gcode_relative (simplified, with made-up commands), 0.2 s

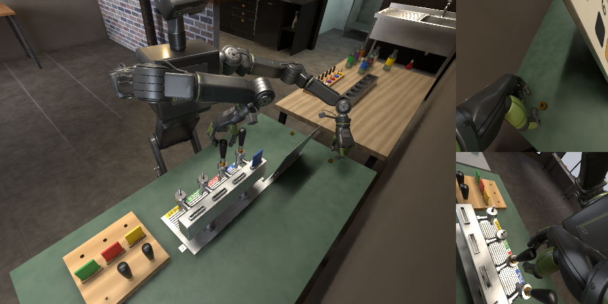R 377 -7 1073, 0 0 -100, -64 -77 0, 35, tips 15 22 124, 23 72 126, 6 71 125, -10 40 62, -22 39 57. L 500 544 851, 1 -1 -100, -88 47 -1, 19, tips 17 -24 107, 17 -70 108, 6 -44 74, -10 -40 66, -21 -39 60. Base. Camera 878 -324 1590, -60 41 -69, 53 85 3

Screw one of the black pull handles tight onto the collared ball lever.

T1 G91 G1 X-0.1 Y0.3 Z0.0 A0.0 B0.0 C0.0 S35.6
T1 M100 (thumb) 0.9 1.1 0.0
T1 M100 (ring) 0.0 0.0 1.6
T1 M100 (little) -0.2 -0.1 0.7
T2 G91 G1 X0.0 Y0.0 Z0.0 A0.0 B0.0 C0.0 S18.6
